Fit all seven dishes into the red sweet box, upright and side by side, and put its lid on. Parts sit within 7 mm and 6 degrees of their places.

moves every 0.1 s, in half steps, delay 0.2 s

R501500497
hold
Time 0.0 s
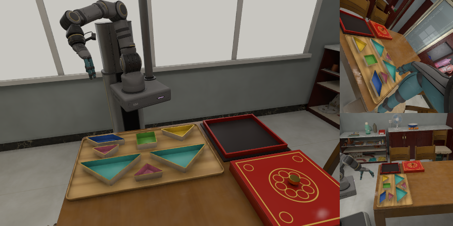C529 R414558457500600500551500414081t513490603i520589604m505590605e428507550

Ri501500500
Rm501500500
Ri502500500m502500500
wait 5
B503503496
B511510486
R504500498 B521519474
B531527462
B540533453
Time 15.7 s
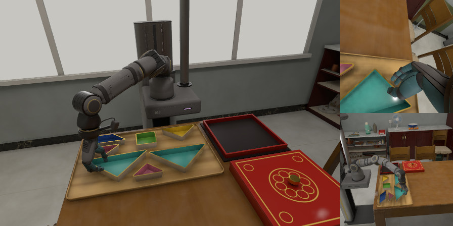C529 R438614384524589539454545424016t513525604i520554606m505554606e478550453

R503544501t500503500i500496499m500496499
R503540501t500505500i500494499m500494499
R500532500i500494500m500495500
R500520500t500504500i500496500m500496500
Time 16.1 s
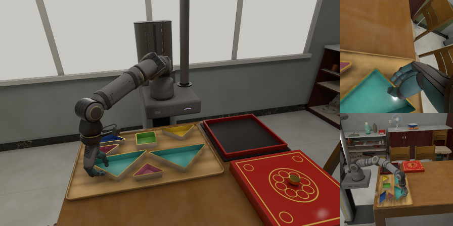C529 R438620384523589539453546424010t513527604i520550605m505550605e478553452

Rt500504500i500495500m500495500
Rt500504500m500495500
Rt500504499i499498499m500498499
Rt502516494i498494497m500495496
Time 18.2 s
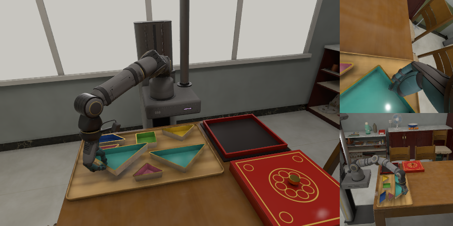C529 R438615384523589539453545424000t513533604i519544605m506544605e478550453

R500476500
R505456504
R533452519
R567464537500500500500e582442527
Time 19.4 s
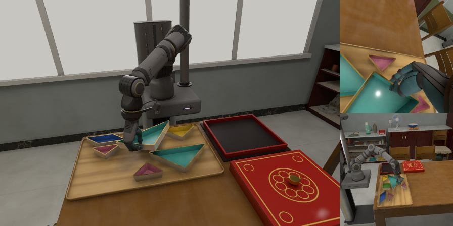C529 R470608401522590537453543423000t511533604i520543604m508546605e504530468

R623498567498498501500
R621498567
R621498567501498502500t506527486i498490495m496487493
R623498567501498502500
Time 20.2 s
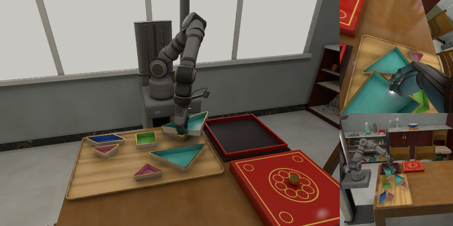C529 R511608423518592535454539421000t512533604i521543604m508545605e522522498

R620498566500498500500
R620500566501498502500
R618502565501498502500
R613506560499498503500e523530558
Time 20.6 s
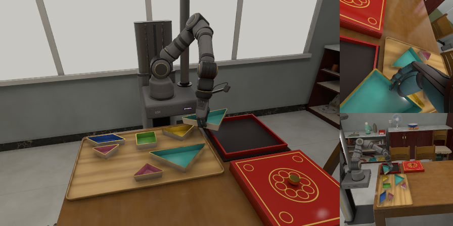C529 R531608434517592534454538420000t512533604i519544605m506545604e528523512

R600510554e522530547
R585516546e521530536
R562522533
R541526522
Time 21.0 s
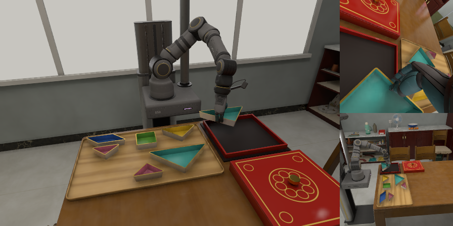C529 R550609445515593533454537419000t512533604i519544605m506545604e532528521

R522520511
hold
hold
hold
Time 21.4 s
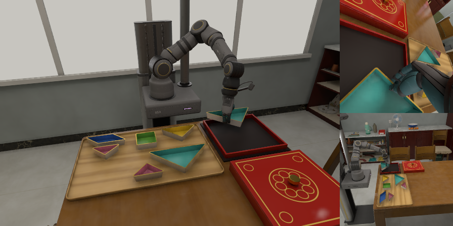C529 R557613449515593533454537419000t512533604i519544605m506545604e534532524

hold
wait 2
R496498497
hold
hold
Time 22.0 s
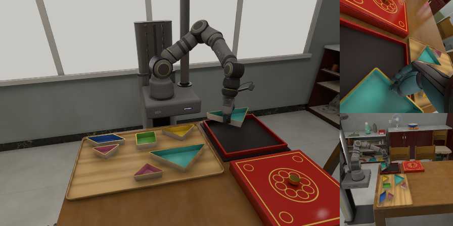C529 R557613449516593534454537419000t512533604i519544605m506545604e534532524

hold
R496500500500512491500t506528485m498487493
R495500503499522485500
R495500503499522485500
hold
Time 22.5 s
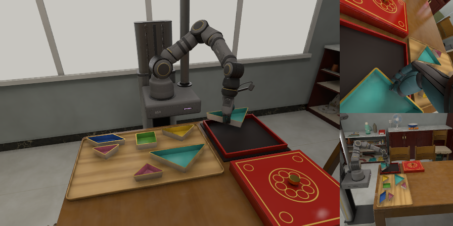C529 R557613448519593533452538421000t513533604i519544605m507545604e534531524

hold
R499498498499502498500
Ri498489495m497486492
hold
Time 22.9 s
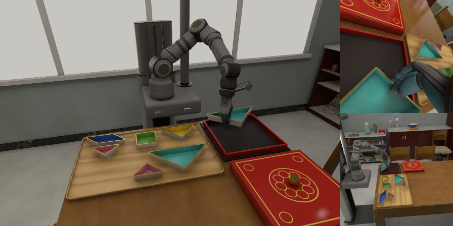C529 R557613449526592530448540424000t513533604i519544605m507545605e533530525

hold
R497500499503500501500m499488494
R497502499504500503500
R499504498505500504500
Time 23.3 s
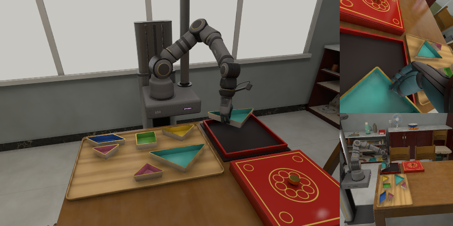C529 R557613449526592530448539424000t513533604i519544605m504544604e533530525

R500506500503502505500m496486491
R500508500503502505500
R500510500
R497510499
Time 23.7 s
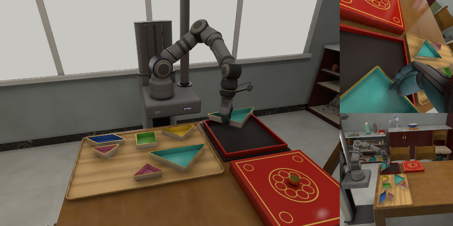C529 R557614449524592531447539425000t514533604i519544605m507544605e534532524

R497512499502500499500m498487492
R497512499
R499512498i498489495m499488493
R499512498t504528485m500490495
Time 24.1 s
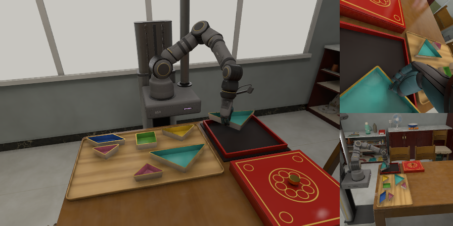C529 R557617449523592532446539425000t513533604i519544605m505544604e535533524

R499512498m501492496
R497512499m502494497
R497514499
R497514499t502527486m501492496
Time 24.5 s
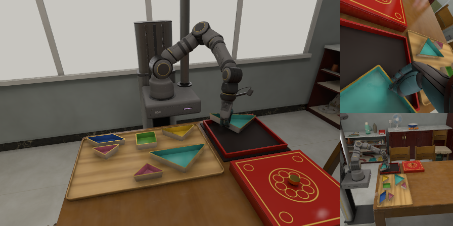C529 R557619449523592532446539425000t514533604i520545605m503543604e536533523

R499514498
R500514500m500491495
R500498500
hold
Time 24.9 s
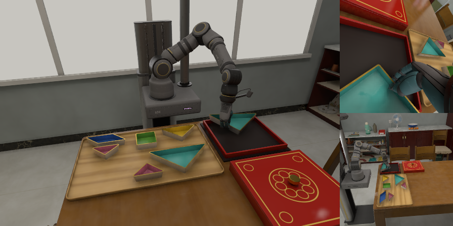C529 R557620449523592532446539425000t514533604i520545605m505544604e536534523

hold
hold
hold
hold
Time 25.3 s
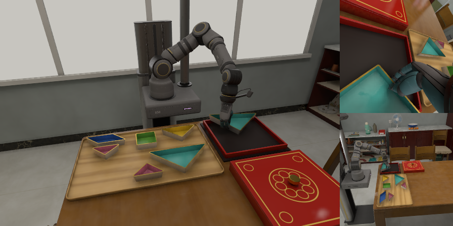C529 R557620449523592532446539425000t514533604i520545605m505544604e536534523

R497486499t501526486
R497474499
R497464499
R497460499
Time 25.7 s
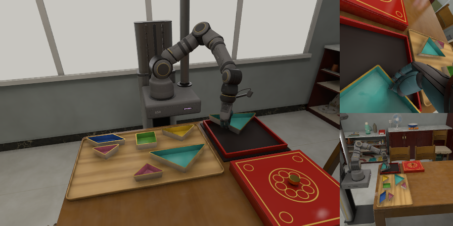C529 R557619449523592532446539425000t514533604i520545605m505544604e535533523

R499460498
R499464498
R499476498
hold
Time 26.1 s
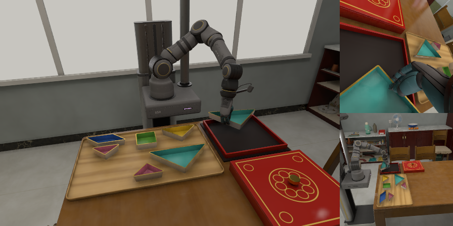C529 R557613449523592532446539425000t514534604i520545605m505545604e534531524

R497494499
Rt500526486
hold
hold
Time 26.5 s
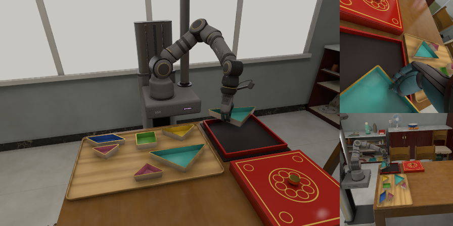C529 R557611449523592532446539425000t514534604i520545605m505545604e533530524

R500508500492488497500
R500516500487478496500
R498516501487480496500
hold
